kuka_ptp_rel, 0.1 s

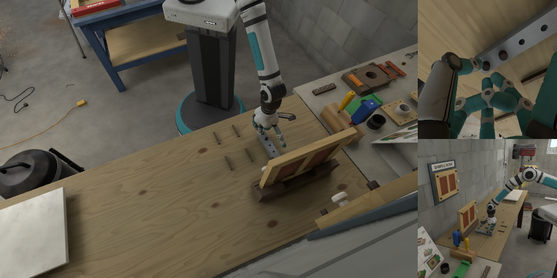R joints -53 63 78 0 39 97, 435 492 61, 0 0 -100, 71 -70 0, 17, tips 0 -24 147, 111 -36 130, 8 10 147, -7 10 147, 20 7 93. Torso joints 812. Base. Camera 994 539 906, -43 -26 -86, -41 91 -7

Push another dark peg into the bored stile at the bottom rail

PTP_REL {A1 0.06, A2 0.54, A3 -0.22, A4 0.00, A5 -0.32, A6 -0.06}
GRIP(16.7)
